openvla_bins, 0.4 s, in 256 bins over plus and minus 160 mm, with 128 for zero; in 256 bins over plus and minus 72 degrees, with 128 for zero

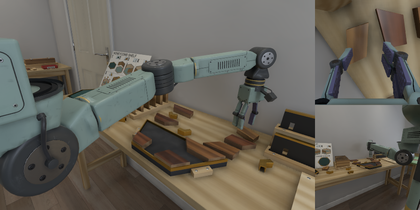R 345 66 670, -3 93 36, -93 11 -36, 60. Camera 377, 2 -93 -38

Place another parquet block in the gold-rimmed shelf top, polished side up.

140 128 137 128 131 129 127
